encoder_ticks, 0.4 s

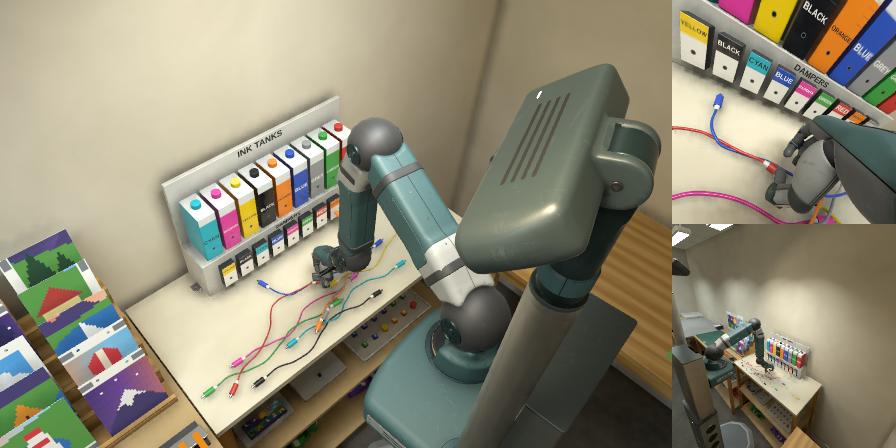R joints 14 56 123 -37 15, 519 -91 21, 7 15 -99, 90 -44 0, 11, tips 17 29 106, 17 66 107, 6 44 74. Torso joints 788. Base. Camera -111 531 1197, 46 -50 -74, -73 -68 1
2209,2689,3444,1629,2223,11,17,29,106,17,66,107,6,44,74,788,0,0,2048

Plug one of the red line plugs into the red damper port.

2206,2696,3442,1626,2176,9,17,28,106,18,65,108,6,43,75,788,0,0,2048
